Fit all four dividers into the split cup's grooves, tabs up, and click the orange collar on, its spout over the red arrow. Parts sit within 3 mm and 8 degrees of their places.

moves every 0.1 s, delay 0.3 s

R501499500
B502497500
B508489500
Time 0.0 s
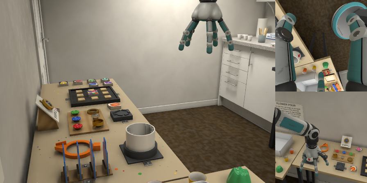C518 R560536486500600500554500416158t500410647i585472647m553573647r447573647l415472647e638414457

B517477500
B524466500
B530458500
B534453500
B536451500
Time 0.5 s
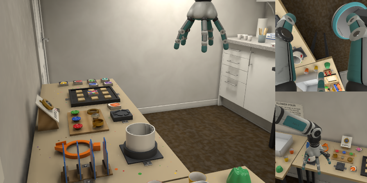C518 R553535489500600500554500416158t500410647i585472647m553573647r447573647l415472647e633414459

B536452500
B534454500
B529460500
B523468500
B516478499
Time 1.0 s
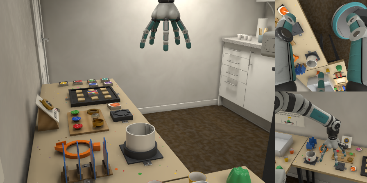C518 R522536501500600500554500416158t500410647i585472647m553573647r447573647l415472647e604414471

B508488499
hold
hold
hold
hold
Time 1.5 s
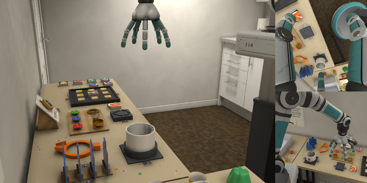C518 R507536507500600500554500416158t500410647i585472647m553573647r447573647l415472647e586414478

hold
hold
hold
hold
hold
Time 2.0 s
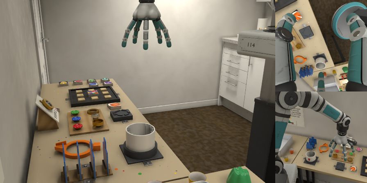C518 R508536507500600500554500416158t500410647i585472647m553573647r447573647l415472647e586414478

Ri505498498l495498498
Ri514496493l486496493
Ri518494490l482494490
Ri521493486l479493486
Ri516495487l484495487
Ri510497492l490497492
hold
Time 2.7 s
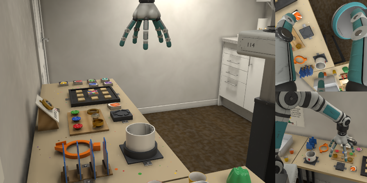C518 R508536507500600500554500416158t500410647i596469642m553573647r447573647l404469642e586414478

Ri502499498l498499498
R500500498t500502500m499498500r501498500
R498501493500502500500t500505500m497496500r503496500
R496503485500505500500t500509500m495493500r505493500
R493505474500510500500t500510500m494492500r506492500
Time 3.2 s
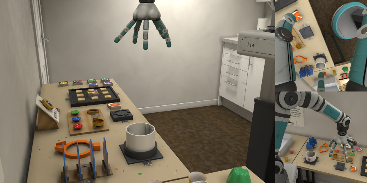C518 R508536507500600500554500416158t500410647i613463629m553573647r447573647l387463629e586414478

R490507465500514500500t500510500m494491500r506491500
R488509461500516500500t500508500m494491500r506491500
R488509459500518500500t500506500m494491500r506491500
R488508459500520501500t500505500m493491500r507491500
R488509460499522501500t500506500m493491500r507491500
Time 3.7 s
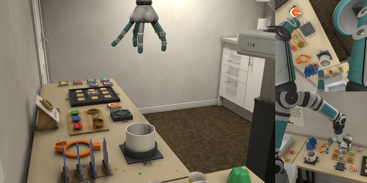C518 R504538496500600500541500409140t500422647i609464633m546563647r454563647l391464633e584415475

R488509460499523500500t500507500m493491500r507491500
R488509460500523500500t500508500m493491500r507491500
R488509460500524500500t500508500m493491500r507491500
R489508460499525501500t500508500m493491500r507491500
R489508460499525501500t500508500m493490500r507490500
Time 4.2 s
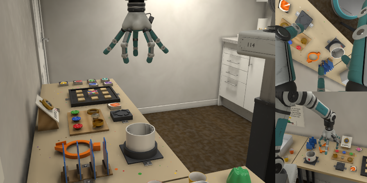C518 R498543474500600500504500400112t500432647i609464633m536550647r464550647l391464633e577417468

R488508460499524500500t500508500m493490500r507490500
R488509460500524500500t500509500m493490500r507490500
R488509460500525500500t500510500m493490500r507490500
R488509460499524501500t500511500m493490500r507490500
R488510461499523501500t500511500m493490500r507490500
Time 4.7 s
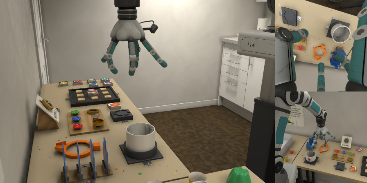C518 R491548451500600500459500409081t500444647i609464633m527537647r473537647l391464633e570422460

R489511461499522500500t500511499m493490499r507490499
R489513462500522500500t500511499m493490499r507490499
R489515462500520501500t500512500m493490500r507490500
R489518463499519501500t500512500m495494500r505494500
R490521466499517500500t500511500m497496500r503496500
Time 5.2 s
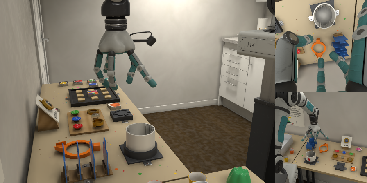C518 R485554429500600500424500436048t500460647i609464633m517523647r483523647l391464633e563429450

R491524470500514500500t500511500m497497499r503497499
R493527477500509501500t500511500
R496526486499504501500t500504498m497495498r503495498
R498518494t500514491i501500499m491487492r509487492l499500499
R500509499t500502500i504499496m500500501r500500501l496499496
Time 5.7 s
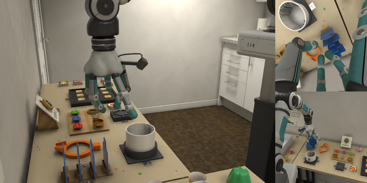C518 R479566409501600501406501465021t500477647i609464633m510514647r490513647l391464633e555441439

R501503501t500505499i503499497m498497498r502497498l497499497
Rt500510495i501500499m493493494r507493494l499500499
Rt500497502i504499496m501504501r499504501l496499496
Rt500495504i504499496l496499496
Ri504499497l496499497
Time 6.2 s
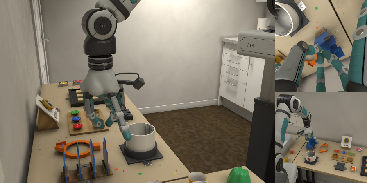C518 R478574405500600500405500468007t500487644i608465633m507508645r493508645l392465633e551447436

Rm501503502
R501498501i504499496r499501501l496499496
R501498502i503499497l497499497
hold
R501499501
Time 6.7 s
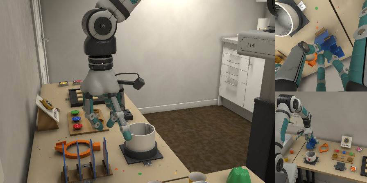C518 R478574405500600500405500468012t500485647i610465632m508511646r492511646l390465632e551447436

hold
hold
R500503501
R499510501
R499518500
R500523500500501500500
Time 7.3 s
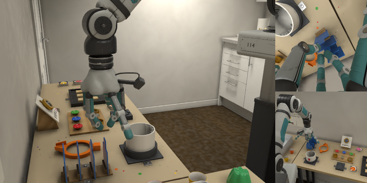C518 R478574405500600500405500468013t500485647i612464630m508512647r491512647l388464630e551447436

R501520501
R501513501
R501506501
hold
hold
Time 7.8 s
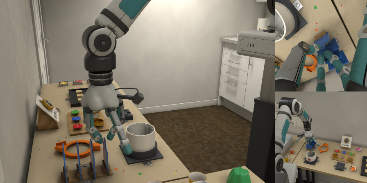C518 R478584405500600500405500469013t500485647i612464630m508512647r491512647l388464630e548453435

Rt500501500
Rt500504500m498497500r502497500
Rt500505500m497496500r503496500
Rt500505500m497496500r503496500
Rt500506500m496495500r504496500
Rt500505500m495494502r504495501
Rt500501499r505494501
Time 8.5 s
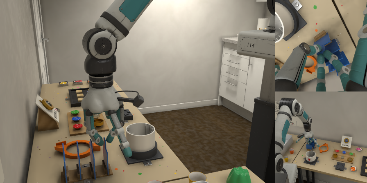C518 R478585405500600500405500469009t500488647i612464630m507510647r492510647l388464630e548454434

Rt500503498m497496496r504496498
Rt500506496i495501504m495495492r504496494l505501504
R501496501i494502505r504497494l506502505
R501491501t500506497i494502505m496496495l506502505
R501485501t500504498i494502505l506502505
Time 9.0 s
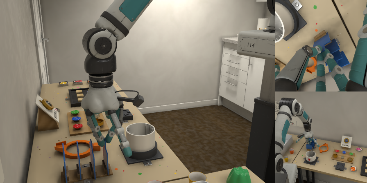C518 R478585405500600500405500469002t500490648i612464630m506506651r494506650l388464630e548454434

R500480501i494502505l506502505
R502474502500491500500i494502504l506502504
R504467503500478500500i495502504l505502504
R509465506500468500500
R513469510500463500500i497501502l503501502
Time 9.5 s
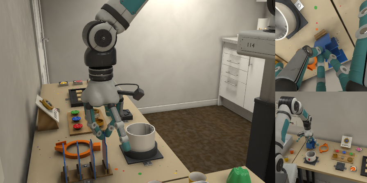C518 R478580405500600500405500469002t500493647i604466636m506508648r494508648l396466636e549451435

R518476513500462500500i499500500l501500500
R521483514500462499500
R523489516500462499500i499500500m496495497l501500500
R524495517501461500500
R526498518501461500500
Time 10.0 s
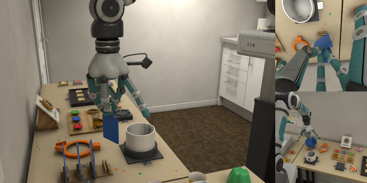C518 R483564409499600500437499422002t500493647i598468640m506508648r494508648l402468640e558438439

R529499519500462500500
R528502519500467500500
R525506518500474499500
R517508512500484499500
R508508506
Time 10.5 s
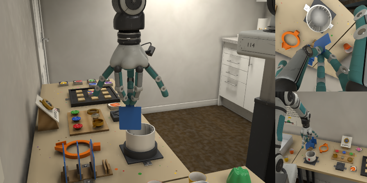C518 R496561418500600500505500400002t500493647i598468640m507508648r494508648l402468640e566428444

R503505502
R501502501500500500500
hold
hold
hold
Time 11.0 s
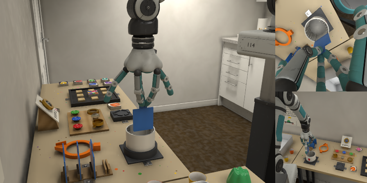C518 R504565423500600500531500405003t500493647i598468640m506508648r494508648l402468640e568426446

R501500502
R501501502
R501503502m495495496r504496497
R501505501
R501507501501500501500
R501508501t500504497
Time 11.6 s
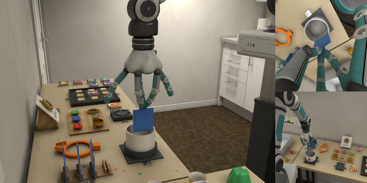C518 R504566424500600500531500405002t500493647i598468640m506508648r494508648l402468640e567426446

R501511501500500500500
R500515501
R500519501
R500521500
R501521501
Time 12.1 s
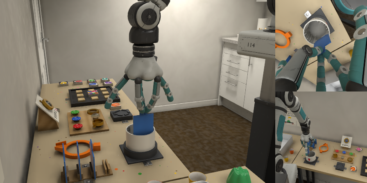C518 R504571424500600501531501405002t500493646i598468640m506508648r494508647l402468640e565429445

R501518501
R501513501
R501509501
R501505501
R501502501
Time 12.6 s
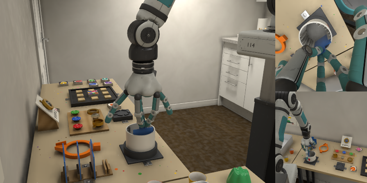C518 R504582424500600501531501405002t500493646i598468640m506508648r494508647l402468640e559435443

hold
hold
R500497501t500503499m497496498r503497498
R500493500500501500500t500501499m499499499r501499499
R497487498500504500500t500499500m500501500r500501500
R492482495500510500500
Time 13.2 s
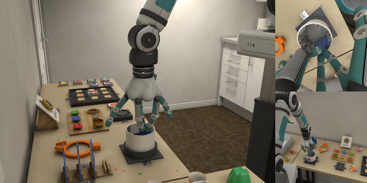C518 R504584424500600501531501405002t500493646i598468640m506508648r494508647l402468640e557437443

R481484489500521500500t500499500m500501500r499501500
R472490484500531500500t500499500m500501500
R470496483500536500500t500497500i504499498m502503499r499502499l496499498
R471498484499538500500t500495500i509497494m502503499r499503499l491497494
R473498485499538501500i510497493l490497493
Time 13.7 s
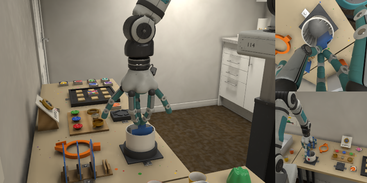C518 R499578421500600501514501401005t500491646i598468640m507509648r493509648l402468640e559435442

R474498485500538501500i510497492l490497492
R473498484500538500500i507498494m500500499l493498494
R472499484499537500500i505498495l495498495
R472503484499536501500i503499497l497499497
R473508484500534501500
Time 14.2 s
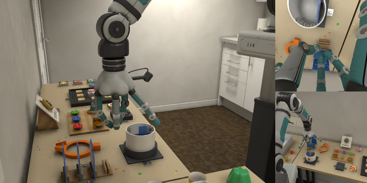C518 R484577411500600501446500416013t500486646i607465634m509512647r491512647l393465634e553444438

R481515489500525500500
R491519495500515500500
R497516500500507501500r500499500
R500509501l499500500
R501503501
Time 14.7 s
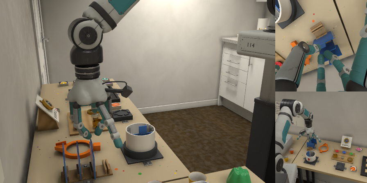C518 R470581402501600500407501463013t500486646i612464629m509511646r491512647l388464629e546458434

hold
hold
Rt500501501m499499501r502499500
Rt500504501m497497501r503496500
Rm497496500r503496500
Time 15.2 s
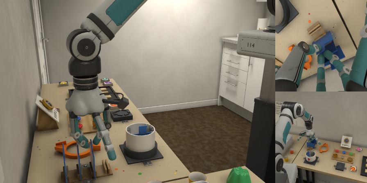C518 R469586402500600501405500469012t500486646i612464629m509511646r491511647l387464629e544462433

Rt500506500m496495500r503495500
Rt500506499m495494501r504494501
Rt500506499m495494501r505494501
Rt500503498i500500501m496496498r504496498
Rt500505496i498501502m496496494r504496494l503501503
R501499501i495502504l505502505
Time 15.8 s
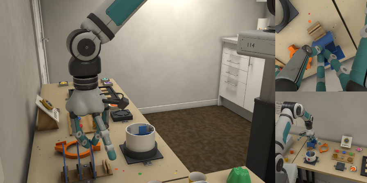C518 R469586402500600501405500469004t500491648i612464629m507508649r493508648l387464629e544462433

R501494501i494502505l506502506
R501487501t500504498i494502505l506502505
R501481501i495501504
R501475501499498500500i494502504r504496497
R503464502500486500500i494502504
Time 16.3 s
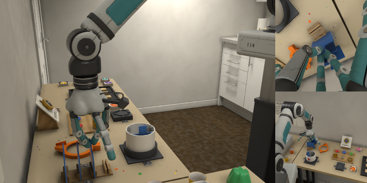C518 R469585402500600501405500469002t500493646i608465633m506508648r493508648l391465633e545461433

R507455505500473500500
R515455511500465500500
R523462517500461499500t500503498i497501502l498499498
R529474522500459499500
R533485525500459500500
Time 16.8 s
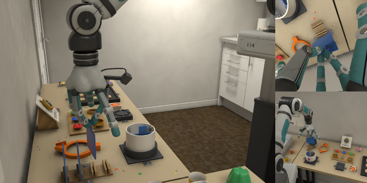C518 R470569403499600500414500450003t500493646i600468638m506508648r493508647l398467638e550450436

R536493526500459500500
R538497527501459500500t500504498
R539501528501460499500
R539505528500463499500
R529514522500473500500
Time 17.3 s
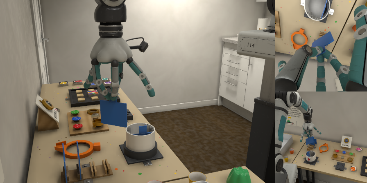C518 R485556415499600499472499404003t500492646i598468640m506508648r493508647l400468640e562432443

R518521514500483500500
R509518506501491499500r504495497
R503511502
R501504501
R501500501
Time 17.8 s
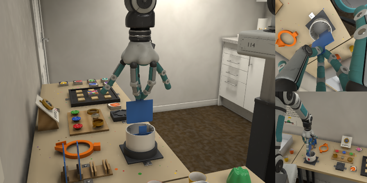C518 R502562427499600499529500404003t500492646i598468640m506508648r493508647l400468640e568425449

R501499501
hold
hold
R500500500499501501500
R500500500498503501500
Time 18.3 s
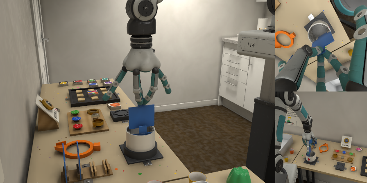C518 R503565428500600500531500405002t500492646i598468640m506508648r493508648l400468640e567426448

R501500501498503500500
R501501502499503500500
R501504501
R500506501t500503499r505495496
R500507501
R501508501
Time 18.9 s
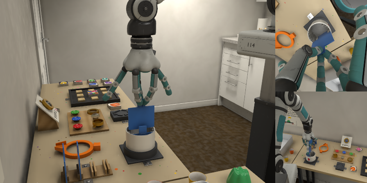C518 R503566427500600498527498404002t500492646i598468640m506508648r493508648l400468640e567426448

R501511500r504496497
R501515500
R501519501
R500520501499500501500
R500516501
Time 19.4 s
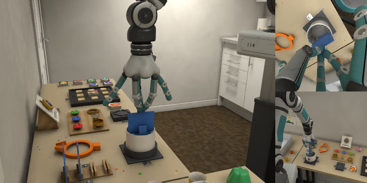C518 R502571427500600498527498404002t500492647i598468640m507508647r494507647l400468640e564429448

R501510501
R501507501
R501507501
R501505501
R501502501
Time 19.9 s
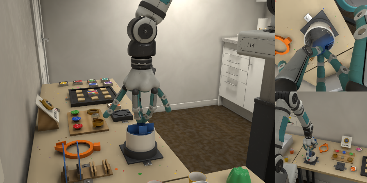C518 R502580427499600497527498404002t500492647i598468640m506508647r494508647l400468640e559434446

hold
hold
hold
R500497500t500502499m498498498r502498498l498499498
R500494500t500499500m500499500r500499500l499500500
R497487498500503500500m500501500r500501500
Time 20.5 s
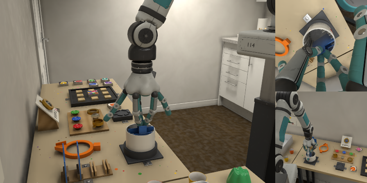C518 R502583427499600497527498404002t500492647i598468640m506508647r494508647l400468640e558435446

R491482494500508500500t500499500m501501500r500501500
R478484486501519500500t500499500r500501500
R466490479501530499500m501501500r499501500l501500501
R461496475500537499500t500495500i503499498m502504500r497504500l498499499
R462498476500539500500i509497494m501503499r498503499l493497494
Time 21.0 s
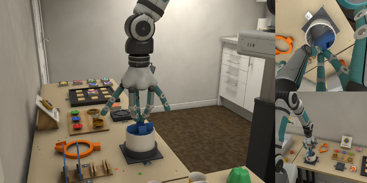C518 R499577425499600498518498402006t500490647i598468640m508509648r493509648l400468640e559433446

R464498478500540500500i510497493r499502499l490497492
R465498478500540500500i509497493
R464498477500540500500i507497494l494498495
R463499477500540500500i506498495l496499496
R465506478499536500500l496499496
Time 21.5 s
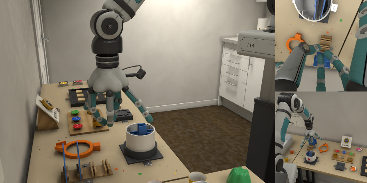C518 R479575412499600500450500414013t500486647i606466635m509512647r491511647l395466636e552444440

R471513482499530500500
R483519490500521501500l498499498
R494522497500512501500l498499498
R499517500499505501500
R500509501
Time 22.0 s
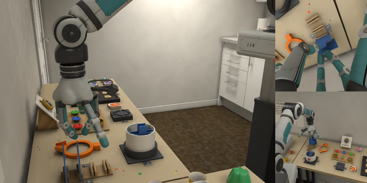C518 R461579400501600500408501462013t500486647i613464629m509512647r491511647l392465634e543464434

R501503501
R501501501500500500500
hold
hold
Rt500502500m499498500r501499500l494498495
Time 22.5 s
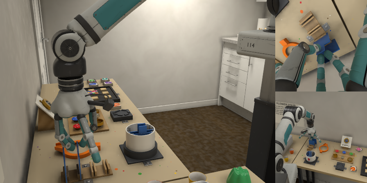C518 R460586399500600500405500469013t500486647i613463629m509512647r491511647l393465635e541470433

Rt500506500m497496500r503496500
hold
Rt500506500m496496500r504496500
Rt500506499m496495499r504495500
Rt500501499m495494501r505495501
Rt500503498r503498498
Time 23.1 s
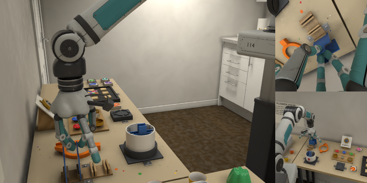C518 R460586399500600500405500469007t500490647i613463629m507510647r493509647l389464631e541471433

Rt500506496i497501503m496495495r504495495l501500500
R501498501i494502505l503501503
R501493501t500508497i494502505m496496494r505495496l504501504
R501488501i494502505m496496496l503501502
R501481501t500506498i494502505l503501502
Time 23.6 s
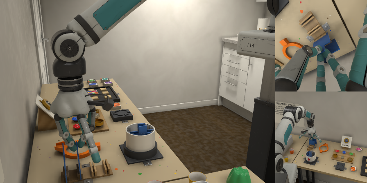C518 R460586399500600500405500469002t500491647i612464629m506507650r493507648l389464631e541471433

R501475501i494502505m496495497
R503464503
R507455506500498500500
R518453515500486500500
R527460523500473500500
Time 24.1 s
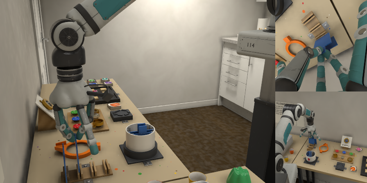C518 R460578399500600500405500469002t500493647i603467637m507508648r494508648l399467639e543465433

R533473529500465500500t500505497m496496497r505493495
R536487531500461499500
R535495531501460499500
R534498529501460499500
R535499530500460499500
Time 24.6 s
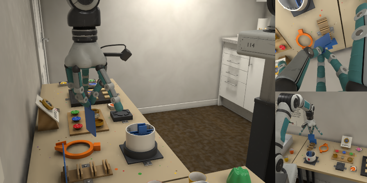C518 R471558408499600500421499438002t500493647i601467639m507509648r494508648l400468640e553443440

R536500531500460500500
R536502531500462500500
R535506530501465500500
R526515522501474500500
R515521513500485499500r506493495l496499497
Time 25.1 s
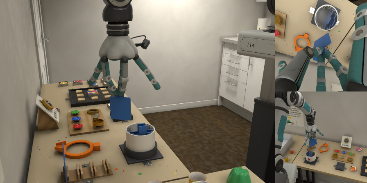C518 R489557425500600500485499401002t500493647i601467639m507509648r494508648l400468640e564428448

R506518505500493499500
R502510502m495494496r505494496
R501503501
hold
hold
